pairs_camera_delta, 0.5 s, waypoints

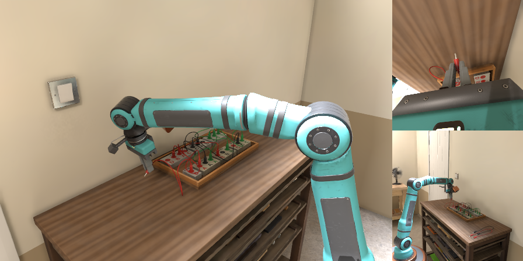R -166 128 1019, 19 81 55, -70 -29 66, 11. Base. Camera 632, -1 -91 -41

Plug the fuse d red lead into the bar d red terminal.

position x=+10 y=-79 z=+64 rotation rx=+29.9 ry=+9.4 rz=-28.0 grip=-11 | base forward=+0 left=+0 turn_left=+0.0
